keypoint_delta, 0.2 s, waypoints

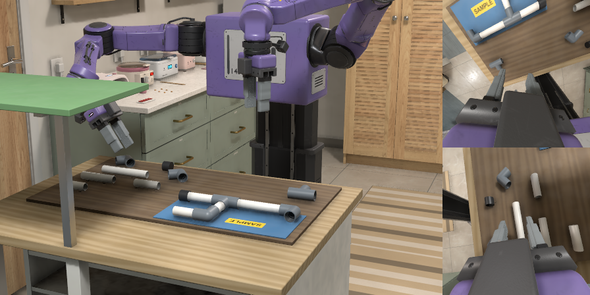R -273 499 1843, 52 82 -24, -42 1 -91, 43. L 82 354 1667, 0 100 0, -53 0 85, 46. Base. Camera 595, 0 27 96, 100 1 0

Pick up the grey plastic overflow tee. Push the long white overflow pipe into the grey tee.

R499506500501500500500500500 L530560490521500508479500492 B500500500
